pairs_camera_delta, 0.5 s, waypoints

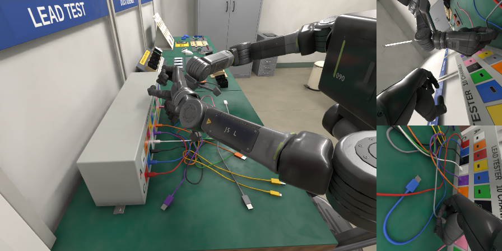R -55 -26 803, -28 52 81, -48 65 -58, 0, tips 18 38 106, 20 49 107, 6 44 64, -10 42 57, -22 41 52. L -106 -127 588, -91 -23 35, -41 69 -60, 10, tips 17 -29 106, 18 -65 108, 6 -43 74, -10 -40 66, -21 -39 60. Base. Camera 431, -2 -83 -56

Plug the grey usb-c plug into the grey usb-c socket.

R: position x=+1 y=-7 z=-7 rotation rx=-0.9 ry=-1.3 rz=-0.8 thumb thumb_x=+1 thumb_y=+5 thumb_z=-2 index index_x=+0 index_y=-3 index_z=-2 middle middle_x=+0 middle_y=+1 middle_z=+0 ring ring_x=+0 ring_y=+0 ring_z=+0 little little_x=+0 little_y=+0 little_z=-1 | L: position x=+0 y=+0 z=+0 grip=+1 thumb thumb_x=+0 thumb_y=+0 thumb_z=+0 index index_x=+0 index_y=+1 index_z=+0 middle middle_x=+0 middle_y=+0 middle_z=+0 ring ring_x=+0 ring_y=+0 ring_z=+0 little little_x=+0 little_y=+0 little_z=+0 | base forward=+0 left=+0 turn_left=+0.0
